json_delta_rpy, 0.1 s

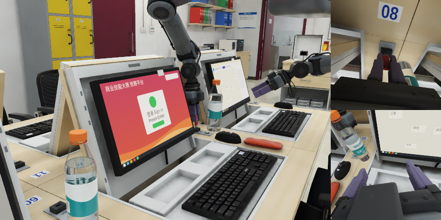R 302 -176 158, 65 54 -53, 64 -77 -1, 94. L 396 116 60, -13 -5 -99, 32 -95 1, 17. Base. Camera -476 987 406, 75 -61 -24, -63 -78 1

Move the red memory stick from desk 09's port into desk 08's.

{"left": {"position": {"x": 1.3, "y": -1.4, "z": 0.0}, "grip": 0.00}}
